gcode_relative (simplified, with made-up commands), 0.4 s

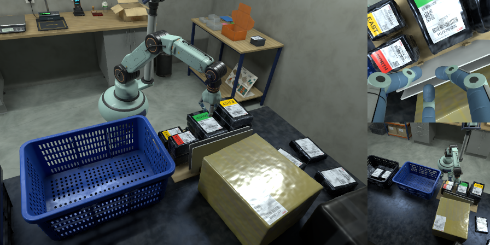R 559 97 346, -10 13 -99, 94 34 -5, 23, tips 0 -20 146, 16 10 147, -17 10 147. Base. Camera 1164 -757 1104, -52 58 -63, 70 71 8

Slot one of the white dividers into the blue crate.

G91 G1 X45.3 Y9.8 Z-35.2 A8.5 B-0.5 C-20.7 S23.0
